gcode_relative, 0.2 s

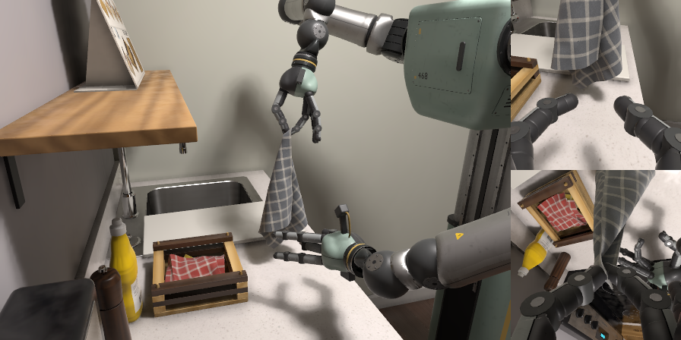R 487 -75 1263, 36 25 -90, -89 38 -25, 0, tips 0 0 142, 23 78 145, 0 10 149, -23 78 145. L 464 83 1050, 10 -97 -21, -99 -10 -1, 33, tips 0 26 145, 23 -101 131, 0 -24 146, -23 -101 131. Base. Camera 774 753 1465, -23 -91 -33, -97 25 -1

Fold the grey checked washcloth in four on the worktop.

T1 G91 G1 X1.8 Y-1.3 Z-0.5 A-0.5 B0.0 C-8.3 S0.0
T2 G91 G1 X0.0 Y0.0 Z0.0 A0.0 B0.0 C0.0 S33.4
